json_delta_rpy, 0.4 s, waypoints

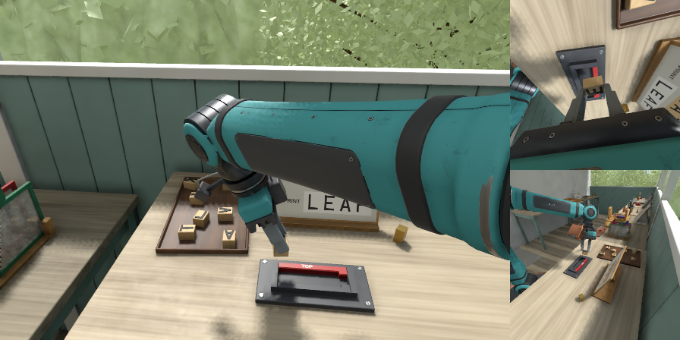R 413 335 93, 16 -39 -91, 94 35 1, 33. Camera -29 231 475, 83 28 -48, 32 -95 0

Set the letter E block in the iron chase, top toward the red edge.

{"arm": {"position": {"x": -13.2, "y": -15.7, "z": -32.1}, "rotation": {"roll": -0.6, "pitch": 0.5, "yaw": -7.1}, "grip": 0.21}}
